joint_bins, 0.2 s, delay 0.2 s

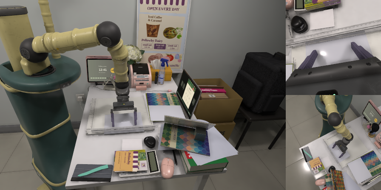R joints -23 69 24 115 -102 59 -4, 455 183 26, 44 -41 -80, -68 -73 0, 110. Torso joints 724. Camera 933 -326 670, -49 68 -55, 79 61 5

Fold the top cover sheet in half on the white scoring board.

129 128 127 128 128 127 127 255 128
